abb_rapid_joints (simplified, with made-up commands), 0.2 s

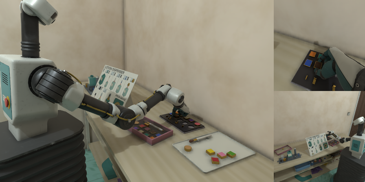R joints 56 5 58 18 -66 24, 736 -219 29, 11 47 -87, 95 -30 -4, 13, tips 14 28 124, 15 66 125, 7 45 63, -10 43 56, -22 41 51. Torso joints 256. Base. Camera -221 -853 534, 67 68 -30, 72 -70 1
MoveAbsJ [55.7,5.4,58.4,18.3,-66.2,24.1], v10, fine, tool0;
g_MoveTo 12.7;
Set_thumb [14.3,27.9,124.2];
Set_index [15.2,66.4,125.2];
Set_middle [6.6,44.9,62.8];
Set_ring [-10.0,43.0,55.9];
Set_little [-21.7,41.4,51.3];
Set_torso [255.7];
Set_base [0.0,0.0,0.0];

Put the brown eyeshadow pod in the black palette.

MoveAbsJ [52.5,6.2,62.4,20.9,-63.4,23.8], v80, fine, tool0;
g_MoveTo 15.7;
Set_thumb [14.3,24.9,124.2];
Set_index [14.2,69.4,125.1];
Set_middle [6.6,44.4,63.5];
Set_ring [-10.4,42.4,56.0];
Set_little [-21.0,40.6,52.1];
